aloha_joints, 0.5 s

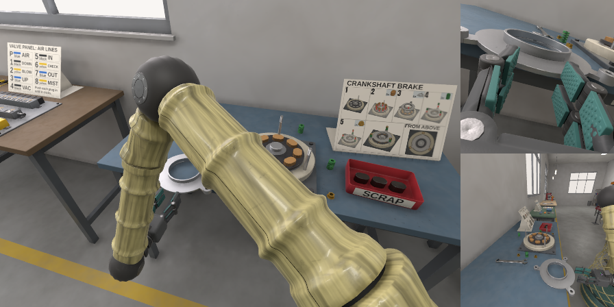R joints 112 -20 32 109 -120 -109 -13, 684 38 4, 85 -53 1, -53 -85 0, 50. Torso joints 568. Base. Camera 133 -24 608, 75 -22 -62, -28 -96 0
[1.953, -0.354, 0.550, 1.911, -2.099, -1.894, -0.228, 0.45, 0.568, 0.000, 0.000, 0.000]

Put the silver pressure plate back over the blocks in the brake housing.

[1.950, -0.351, 0.545, 1.908, -2.103, -1.886, -0.230, 0.45, 0.569, 0.000, 0.000, 0.000]
